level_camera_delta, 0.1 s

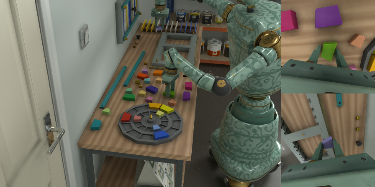R 121 821 2169, 0 100 2, -97 -1 22, 32. L 151 952 1545, 0 100 0, -51 0 -86, 47. Base. Camera 973, 0 53 85, 100 1 0

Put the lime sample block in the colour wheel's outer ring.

R500500500500500500487 L500500500500500501477
